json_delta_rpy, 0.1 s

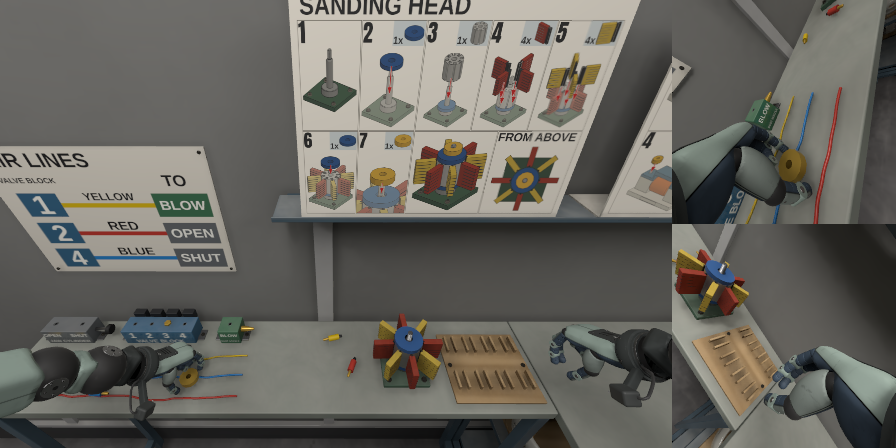R 416 -400 160, 0 0 -100, 98 17 0, 15, tips 13 25 105, 19 53 105, 6 53 105, -8 34 56. L 473 320 15, 1 0 -100, -86 50 -1, 30, tips 13 -9 105, 13 -67 105, 5 -37 62, -9 -34 55. Base. Head 0 35. Camera 142 0 654, 82 0 -57, 0 -100 0

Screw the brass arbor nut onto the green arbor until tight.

{"left": {"grip": 0.22, "thumb": {"thumb_x": 0.0, "thumb_y": -3.6, "thumb_z": -0.2}, "index": {"index_x": 0.1, "index_y": 3.6, "index_z": 0.0}}}
